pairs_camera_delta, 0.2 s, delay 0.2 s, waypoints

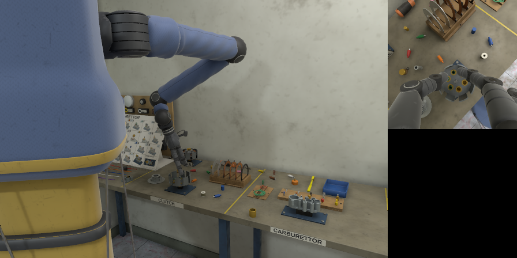R -60 174 1450, 34 87 35, 15 31 -94, 71, tips 0 -21 176, 15 19 178, -15 126 155. Base. Camera 632, -4 -97 -22

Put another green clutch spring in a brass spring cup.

position x=+92 y=-34 z=-2 rotation rx=+3.8 ry=+34.2 rz=+8.6 grip=-1 thumb thumb_x=+0 thumb_y=+1 thumb_z=+0 index index_x=+0 index_y=+0 index_z=+0 middle middle_x=+0 middle_y=-1 middle_z=+1 | base forward=+0 left=+0 turn_left=+0.0
